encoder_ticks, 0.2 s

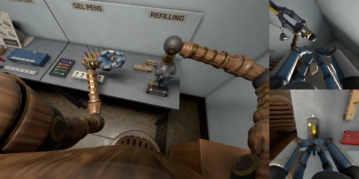R joints 37 75 -92 121 76 -96 129, 540 -69 156, 0 -1 -100, 71 -71 1, 6, tips 0 -12 178, 13 -1 178, 0 13 178, -13 1 179. L joints 20 9 4 96 125 -102 -154, 560 203 292, 0 -87 50, 100 -1 -1, 22, tips 0 21 179, 21 0 179, 0 -21 178, -20 0 179. Torso joints 365. Camera 101 14 772, 47 10 -88, 22 -98 0
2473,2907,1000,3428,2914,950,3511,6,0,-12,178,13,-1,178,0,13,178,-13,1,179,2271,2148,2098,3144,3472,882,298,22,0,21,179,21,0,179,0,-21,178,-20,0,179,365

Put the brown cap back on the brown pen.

2476,2897,976,3423,2891,967,3506,0,0,10,162,-20,1,153,0,-20,153,22,0,153,2271,2148,2098,3144,3472,882,298,22,0,21,179,20,0,179,0,-21,178,-20,0,179,365
